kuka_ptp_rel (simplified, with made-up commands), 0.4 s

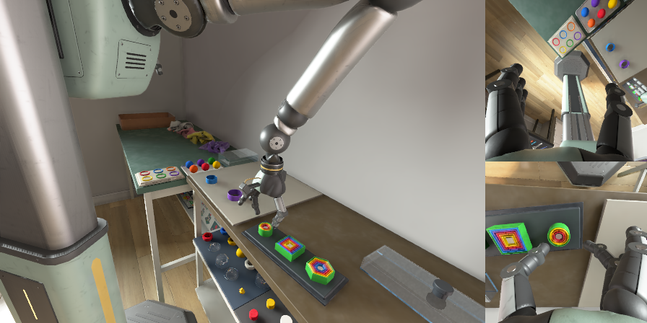R joints 44 100 -107 132 -30 -29 51, 166 -418 60, 2 2 -100, 61 80 3, 54, tips 0 -37 145, 23 93 137, 0 36 147, -23 94 136. L joints 140 31 -112 127 -68 37 -85, 393 115 441, 0 0 -100, 0 -100 0, 126, tips 0 76 145, 23 -74 147, 0 -74 147, -23 -74 147. Torso joints 853. Camera -372 -467 435, 91 21 -36, 24 -97 4

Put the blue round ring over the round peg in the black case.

R: PTP_REL {A1 5.99, A2 -11.28, A3 10.93, A4 -2.07, A5 -20.31, A6 1.12, A7 17.91}
R: GRIP(59.8)
R: SET_index({index_x 0.0, index_y 3.4, index_z -3.1})
R: SET_ring({ring_x 0.0, ring_y 4.2, ring_z -4.1})
L: PTP_REL {A1 0.05, A2 0.06, A3 0.06, A4 0.13, A5 0.00, A6 0.01, A7 0.10}
